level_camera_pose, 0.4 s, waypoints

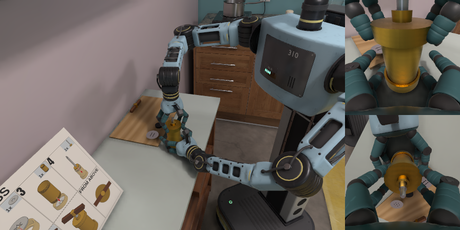R -34 594 729, 0 100 0, -92 0 -40, 50, tips 20 -32 130, 19 34 131, -19 34 131, -19 -32 131. L -34 662 731, -51 18 84, 85 0 52, 95, tips 19 55 131, 19 -56 131, -19 -38 134, -19 38 133. Base. Camera 694, -4 60 80, 100 6 0
R492648432500600500408500460050t500500500i500500500m500500500r500500500 L491666433449518584585500552095t500500500i500500500m500500500r500500500 B500500500

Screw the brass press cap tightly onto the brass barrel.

R491648432500600500422500562035t499536486i500446469m500446470r500552470 Lm500521497r500481498
